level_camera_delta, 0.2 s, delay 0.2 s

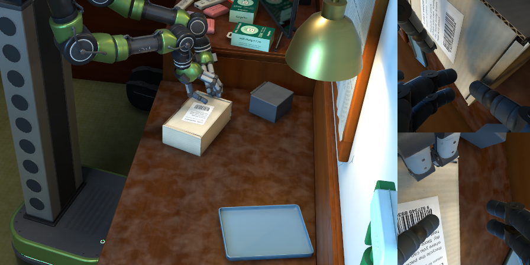R 89 1122 1657, 69 72 -10, 68 -69 -27, 50, tips 0 -35 146, 12 32 147, -12 32 146. L 96 1154 1736, 23 58 -78, 13 78 61, 13, tips 0 15 145, 12 -16 146, -12 -16 146. Base. Camera 1955, 3 61 79, 100 -4 0

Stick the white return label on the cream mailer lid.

R501501501500500500499t500501500i500500500m500500500 L499501499500500500505t500505501i500500500m500501500 B500500500
